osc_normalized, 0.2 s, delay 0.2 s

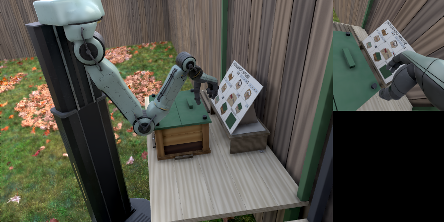R 333 419 314, 1 1 -100, 25 97 1, 69, tips 19 12 149, 31 100 150, 8 100 150, -13 48 80. Base. Camera 944 -545 897, -59 64 -49, 77 63 -9

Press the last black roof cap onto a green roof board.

done
